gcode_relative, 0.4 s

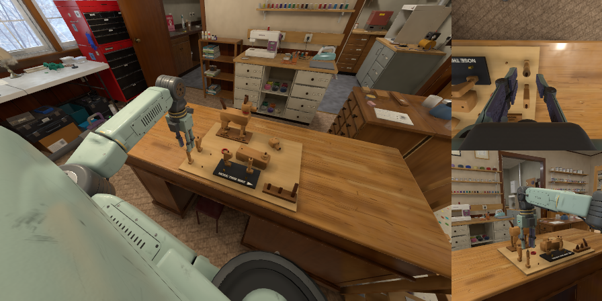R 529 457 138, 1 0 -100, -19 98 0, 36. Base. Head 34 45. Camera 224 45 580, 59 39 -71, 56 -83 0

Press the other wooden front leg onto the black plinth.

G91 G1 X0.5 Y-0.6 Z-33.8 A0.3 B0.3 C-0.2 S36.0
